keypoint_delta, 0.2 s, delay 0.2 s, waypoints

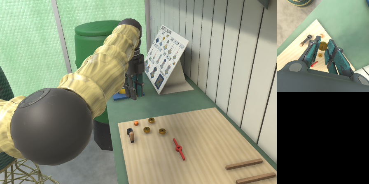R -41 398 745, 0 100 1, 71 -1 71, 22. Base. Camera 555, -3 47 88, 100 6 0

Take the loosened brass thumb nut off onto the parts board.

R533553410499500526505500472 B500500500
